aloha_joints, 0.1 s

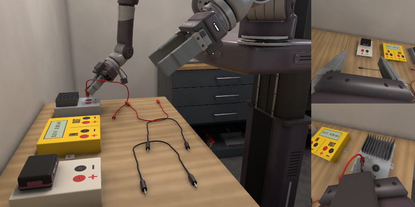R joints 27 46 41 88 -62 -47 7, 510 -256 945, 67 39 -64, 50 -87 0, 11. L joints 46 -12 46 137 128 48 7, 350 300 1137, 80 -1 -60, -3 -100 -1, 94. Torso joints 843. Base. Camera 467 794 1215, -20 -93 -30, -98 21 0
[0.806, -0.213, 0.809, 2.399, 2.228, 0.837, 0.125, 1.00, 0.473, 0.795, 0.711, 1.530, -1.079, -0.829, 0.126, 0.11, 0.843, 0.000, 0.000, 0.000]

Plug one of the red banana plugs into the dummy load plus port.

[0.806, -0.212, 0.810, 2.399, 2.228, 0.837, 0.125, 1.00, 0.472, 0.805, 0.716, 1.521, -1.073, -0.832, 0.113, 0.00, 0.843, 0.000, 0.000, 0.000]
